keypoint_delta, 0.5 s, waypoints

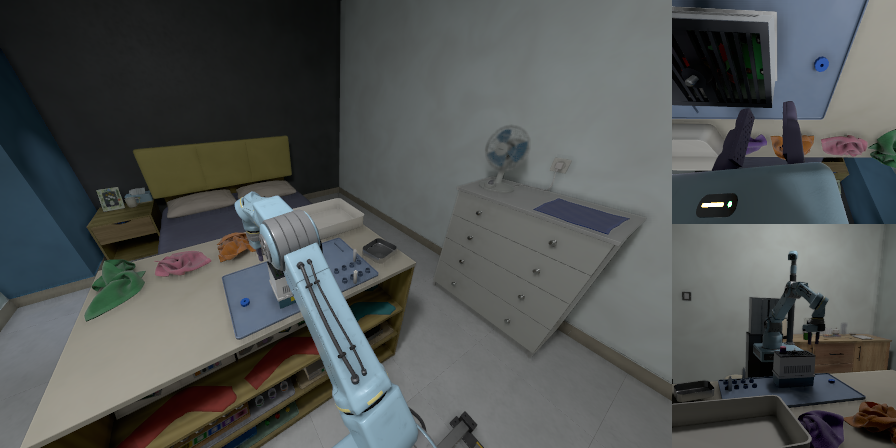R -261 507 639, 0 100 0, -72 0 -69, 35. Base. Camera 729, 0 50 86, 100 0 0

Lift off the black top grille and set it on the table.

R579488534508500489492500511
